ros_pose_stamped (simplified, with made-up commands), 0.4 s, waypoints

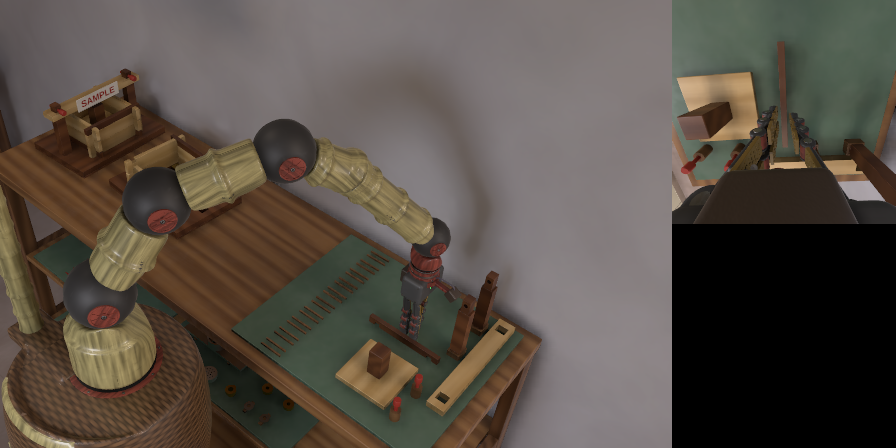R 590 -346 881, 0 1 -100, 100 0 0, 18. Base. Camera -428 -868 2161, 60 45 -66, 64 -77 5
pose: {position: {x: 0.5902, y: -0.3459, z: 0.8806}, orientation: {x: -0.708, y: -0.706, z: -0.002, w: 0.003}}
gripper: {position: 0.0183}
base: {forward: 0.0000, left: 0.0000, turn_left: 0.000}

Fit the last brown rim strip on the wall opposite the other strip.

pose: {position: {x: 0.5905, y: -0.3433, z: 0.8383}, orientation: {x: -0.708, y: -0.706, z: -0.001, w: -0.001}}
base: {forward: 0.0000, left: 0.0001, turn_left: 0.000}
